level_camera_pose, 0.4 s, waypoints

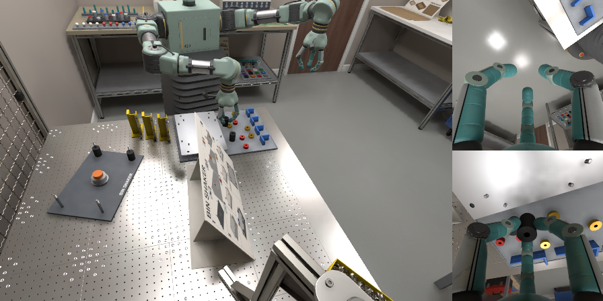R 38 669 905, 1 100 0, 54 0 84, 22, tips 0 -20 146, 16 9 146, -17 9 146. L 390 472 1057, 0 100 0, -100 0 -7, 37, tips 0 27 146, 23 -13 147, -23 -13 146. Base. Camera 767, 4 69 72, 100 -6 0
R509667476501600500554500584022t500500500i500500500m500500500 L597618514500600500400500493037t500500500i500500500m500500500 B500500500

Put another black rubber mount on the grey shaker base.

R486649472500600500554500584007t500511495i486492493m514492493 L597618514499600500400499493037i499501500
